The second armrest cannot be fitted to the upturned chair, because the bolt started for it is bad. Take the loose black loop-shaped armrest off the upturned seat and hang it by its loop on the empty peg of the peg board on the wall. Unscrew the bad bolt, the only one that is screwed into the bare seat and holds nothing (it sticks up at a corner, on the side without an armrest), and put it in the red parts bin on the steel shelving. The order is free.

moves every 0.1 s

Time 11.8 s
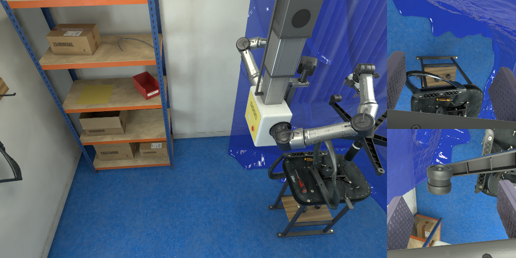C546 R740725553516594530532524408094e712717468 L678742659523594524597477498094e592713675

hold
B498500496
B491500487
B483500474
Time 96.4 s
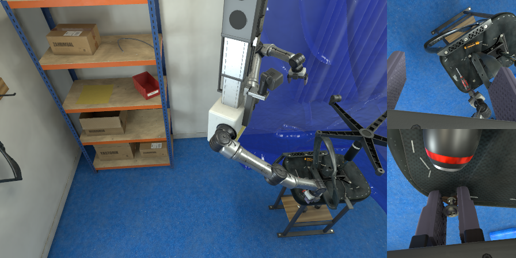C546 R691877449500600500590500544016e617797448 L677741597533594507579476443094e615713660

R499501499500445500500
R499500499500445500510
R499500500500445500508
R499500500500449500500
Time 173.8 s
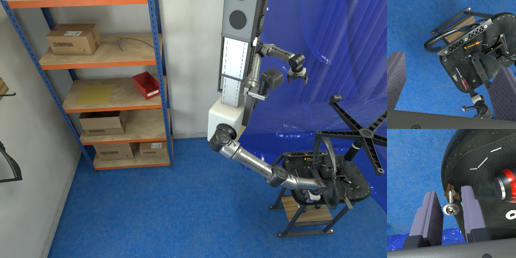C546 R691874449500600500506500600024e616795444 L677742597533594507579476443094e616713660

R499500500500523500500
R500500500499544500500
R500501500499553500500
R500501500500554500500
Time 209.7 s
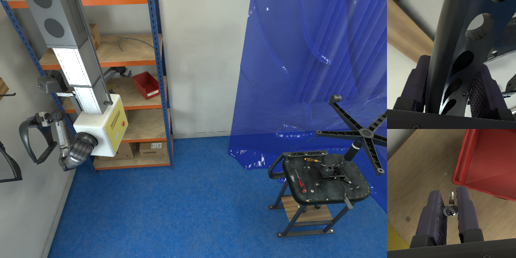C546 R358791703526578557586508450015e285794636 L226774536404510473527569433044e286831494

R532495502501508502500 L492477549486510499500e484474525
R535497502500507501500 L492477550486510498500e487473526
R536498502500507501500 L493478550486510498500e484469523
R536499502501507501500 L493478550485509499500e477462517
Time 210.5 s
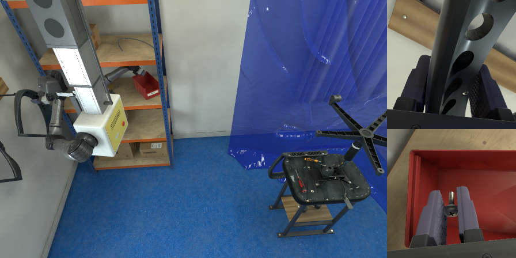C546 R387790705533579552575511435015e302788654 L221757577401510496508536407044e269798512

R519499501501503501500 L494483536487507499500e487455510
R513500500500503501500 L495488525490505499500e491464506
R508500500 L497491515493503500500e492472501
R503500500 L498495506e495485500
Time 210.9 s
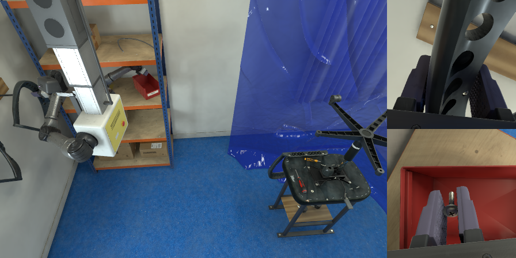C546 R394790705535579551572513432015e306786658 L219751589401512502501524403044e265782515

Le497494498
hold
L500498500497500500500
L500499500496500500500
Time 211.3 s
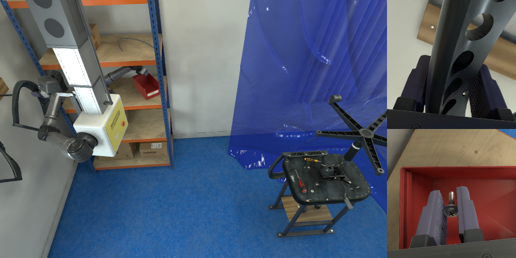C546 R394790705535579551572512432015e307786658 L219751589401512502501523403044e265781515

L499498500496500501500
L499498500496500501500
hold
hold
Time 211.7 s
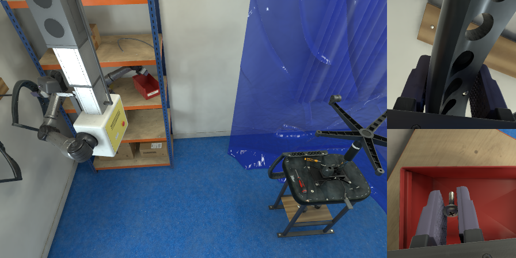C546 R394790705535579551572512432015e306786658 L219751589401512502501521402044e265781515

hold
hold
R500504500
R500509501499500501500
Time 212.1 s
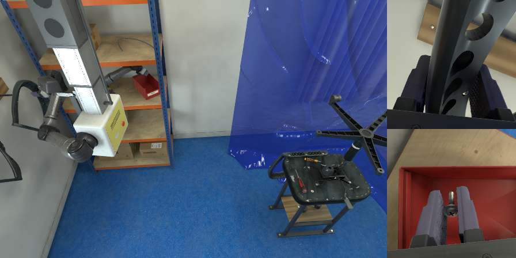C546 R394791705534579551572512432015e306786658 L219751589401512502501521402044e265781515

R500517500497500502500
R500524500495500504500
R500530500494500504500
R500534501493500505500
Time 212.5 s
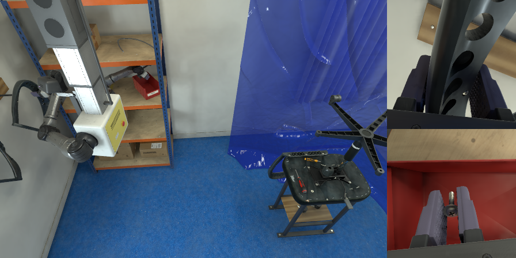C546 R394803705530584544571511431015e307787657 L219751589401512502501521402044e265781515

R500536500493500505500
R501535500493500505500
R501531500493500504500
R500526500494500503500e505505501
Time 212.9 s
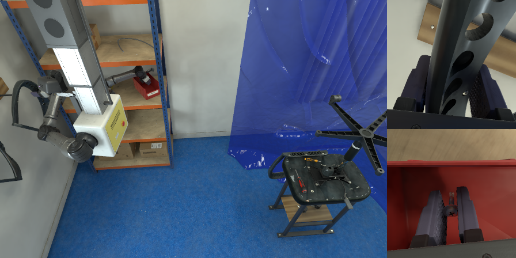C546 R395817705524591535571508430015e308788658 L219751589401512502501521402044e265781515

R499519500496500503500e503505500
R499511500498500502518
R500504500
R500501501
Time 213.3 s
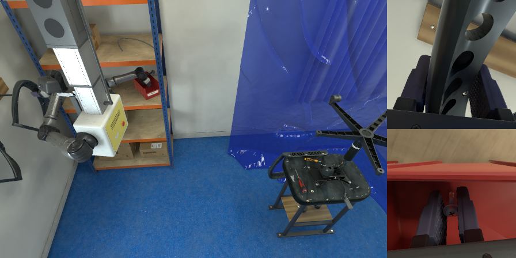C546 R395822705522592533570508429015e310789658 L219751589401512502501521402044e265781515

hold
R499500500
hold
hold
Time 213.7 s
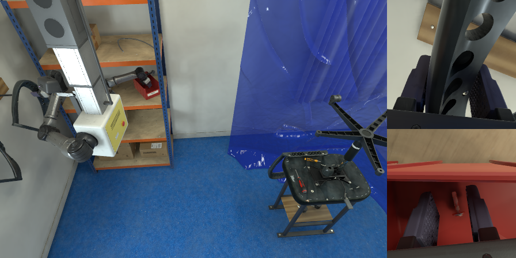C546 R395822705522592533570508429033e310789658 L219751589401512502501521402044e265781515

hold
hold
hold
hold
hold
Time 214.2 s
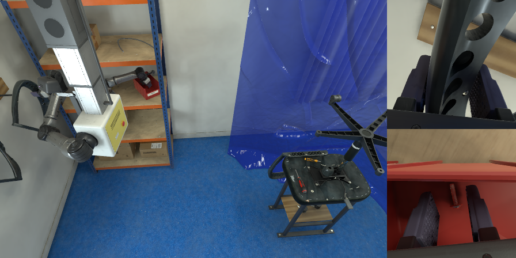C546 R395822705522592533571508430033e310789658 L219751589401512502501521402044e265781515

R500500501
hold
L500498500497500500500
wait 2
R499495501501500499500 L496499500
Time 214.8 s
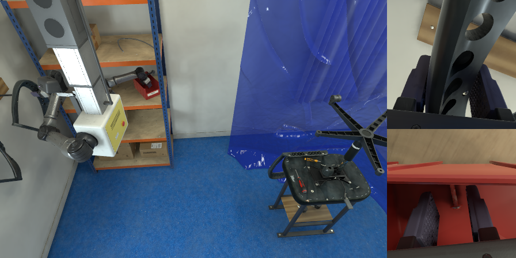C546 R395822705522592533570508430033e310789659 L219751589401512502501521402044e265781515

R499488500502500498500 L491499500
R498479500505500497500 L484499499
R498469500507500496500 L478499498497500501500e494491494
R498462500508500495500 L471500498e492486492
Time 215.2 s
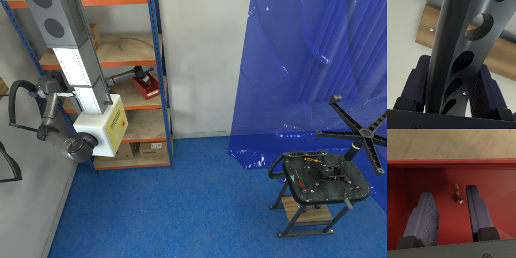C546 R394812705526588539571510430033e308788658 L213752589401512502501521402044e263779514

R497458500508500494500 L466500498e493484494
R493460497508500495500 L464500497e496488497
R486465493507500496500 L465500497e498489501
R476474487505500497500 L469502497e500493500
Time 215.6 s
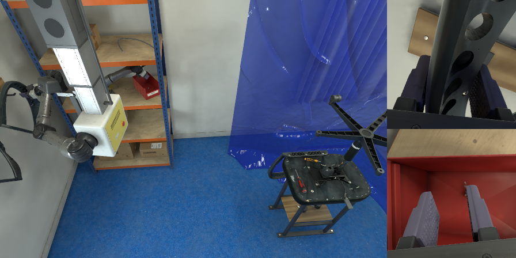C546 R391795704533581549572512431033e304787656 L197752588401512502500520402044e261774512

R466484482503500498500 L475505498e500493502
R459492477 L482510499
R455496475 L489512500
R457498476500500500500 L495514500
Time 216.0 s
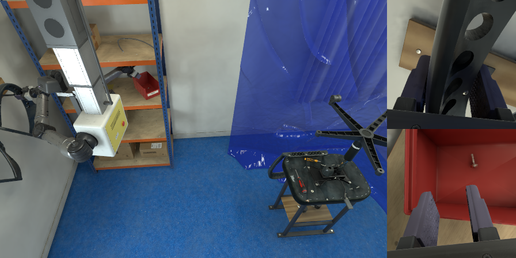C546 R374790694534579551572513432033e290790644 L189757587401512502501521402044e262774513

R463498479e474510467 L499512500
R474499485 L500508500
R484500492 L501504500
R492500497 L500501501
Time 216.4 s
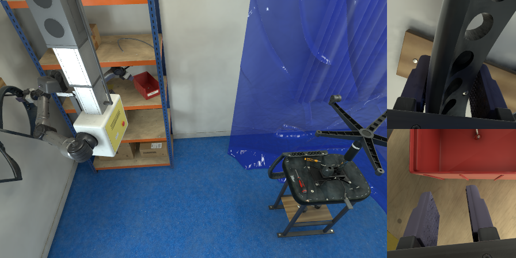C546 R363790687535579551572513432033e282793633 L189761587401512502501520402044e262776512

hold
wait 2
L500498500
hold
L500501500
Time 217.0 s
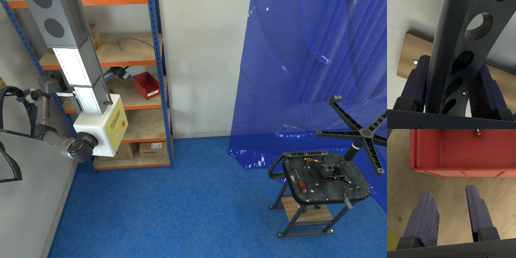C546 R362790687535579551572513432033e281793632 L189762587401512502501520402044e262777512

L499503500
L499504500
L500504500
L500504500
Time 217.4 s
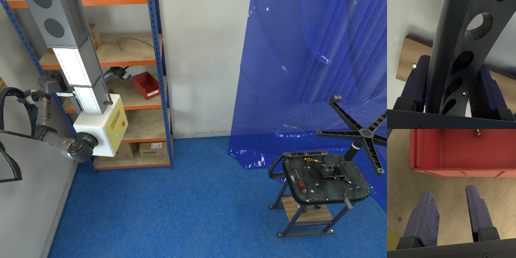C546 R362790687534579551572513432033e281793632 L189764587401512502501520402044e262778512

L499504500
L499505500
L500498500498500500500
hold
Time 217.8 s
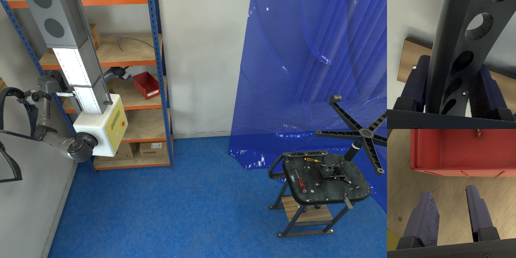C546 R362790687535579551572513432033e281793632 L189765587401512501501519402044e262778512

L500497500500500500500
hold
hold
hold
L499500500501500500536
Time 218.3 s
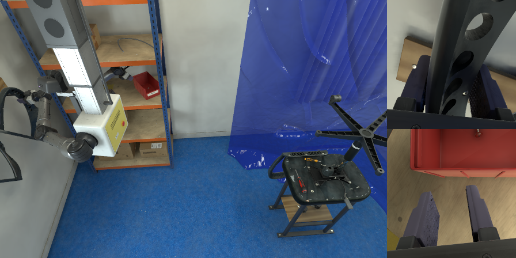C546 R362790687535579551572513432033e281793632 L189765587401512502501519402044e262778512

hold
hold
hold
hold
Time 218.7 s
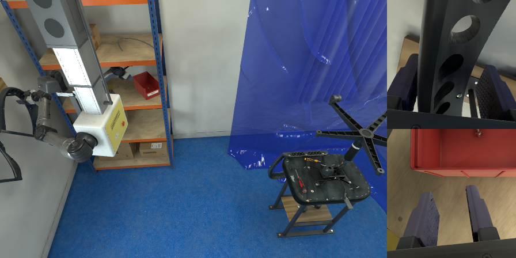C546 R362790687534579551572513432033e281793632 L188764587401511502501521402067e262778512

hold
hold
hold
L501500500
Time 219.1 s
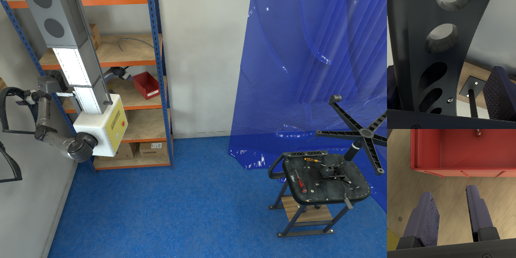C546 R362790687534579551572513432033e281793632 L188765587401512502501520402080e262778512

L505500500
L511500500
L522500499
L532500499
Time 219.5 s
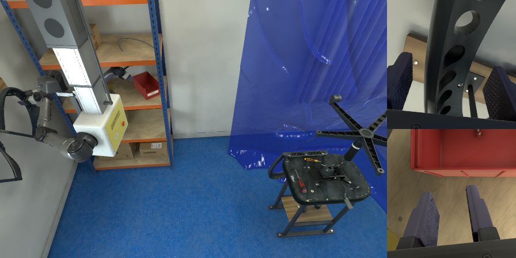C546 R362790687534579551572513432033e281793632 L194764587401511502501520402080e262781511

L540500499
L545500500e502512497
L544500500e502509499
L539500499e503508501
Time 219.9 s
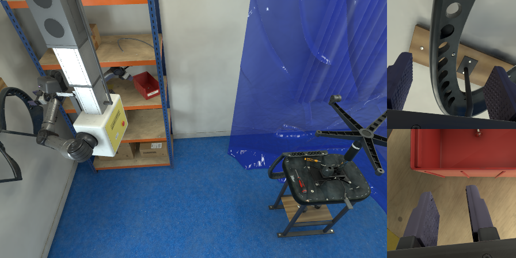C546 R362790687534579551572513432033e281793632 L212764587401511502500520402080e263787509

L528500499
L517500500
L508500501
hold
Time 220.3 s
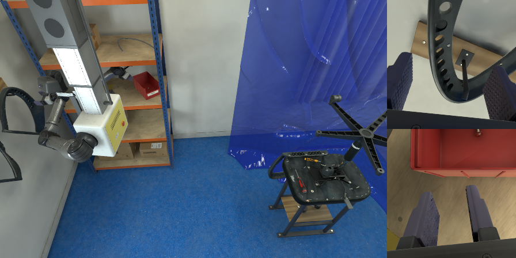C546 R362790687534579551572513432033e281793632 L221764587401512502501520402080e264789510

hold
hold
hold
hold
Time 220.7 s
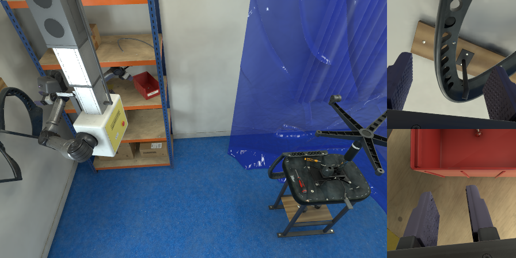C546 R362790687534579551572513432033e281793632 L221764587401512502501520402080e264789510

hold
hold
hold
hold
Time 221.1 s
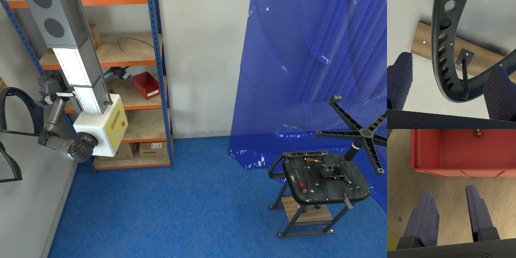C546 R362790687534579551572513432033e281793632 L221764587401512502501520402080e264789510

hold
hold
hold
hold
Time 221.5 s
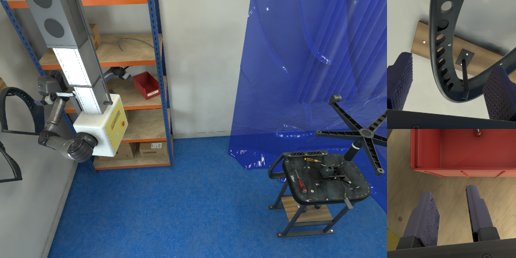C546 R362790687534579551572513432033e281793632 L221764587401512502501520402080e264789510

hold
hold
hold
hold
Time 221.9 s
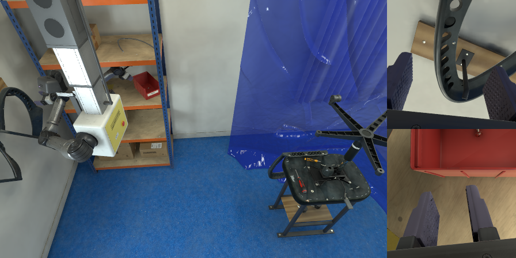C546 R362790687534579551572513432033e281793632 L221764587401512502501520402080e264789510

hold
hold
hold
hold
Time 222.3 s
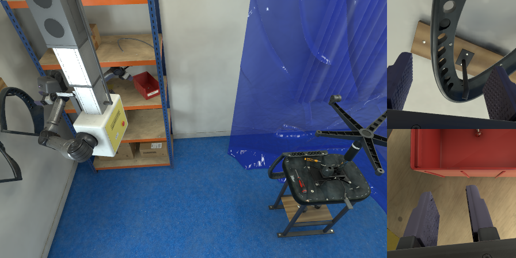C546 R362790687534579551572513432033e281793632 L221764587401512502501520402080e264789510

hold
hold
hold
hold
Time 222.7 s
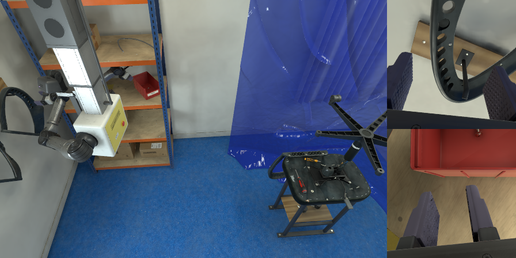C546 R362790687534579551572513432033e281793632 L221764587401512502501520402080e264789510

hold
hold
hold
hold
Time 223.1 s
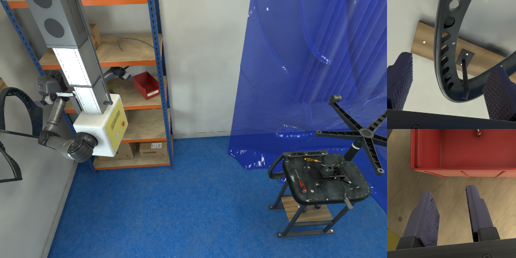C546 R362790687534579551572513432033e281793632 L221764587401512502501520402080e264789510

hold
hold
hold
hold
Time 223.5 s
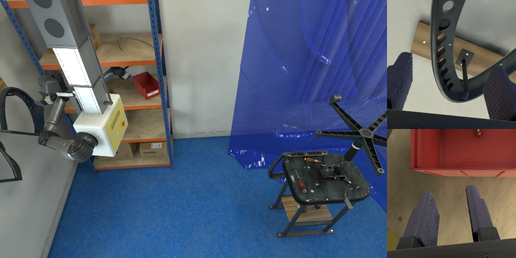C546 R362790687534579551572513432033e281793632 L221764587401512502501520402080e264789510

hold
hold
hold
hold
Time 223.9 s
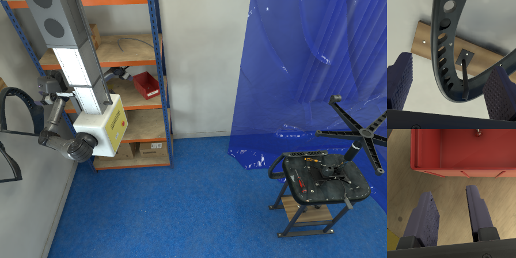C546 R362790687534579551572513432033e281793632 L221764587401512502501520402080e264789510

hold
hold
hold
hold
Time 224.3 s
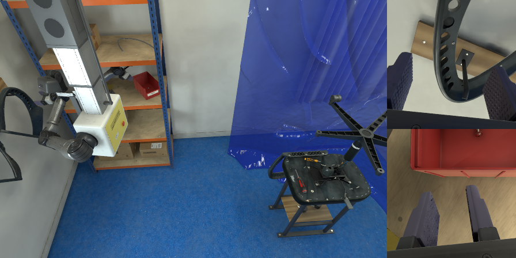C546 R362790687534579551572513432033e281793632 L221764587401512502501520402080e264789510

hold
hold
hold
hold
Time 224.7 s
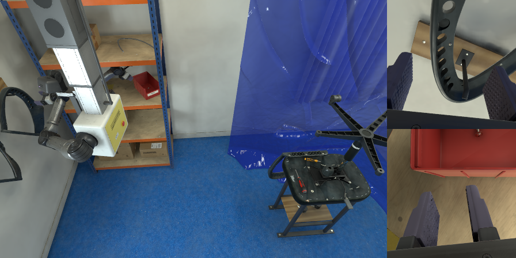C546 R362790687534579551572513432033e281793632 L221764587401512502501520402080e264789510

hold
hold
hold
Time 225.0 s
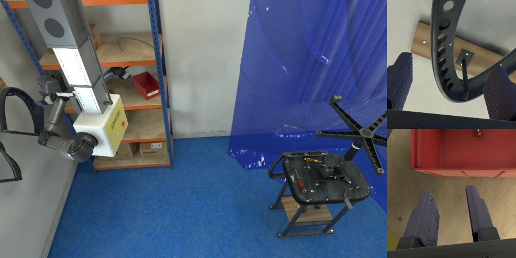C546 R362790687534579551572513432033e281793632 L221764587401512502501520402080e264789510

hold
hold
hold
hold
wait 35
done
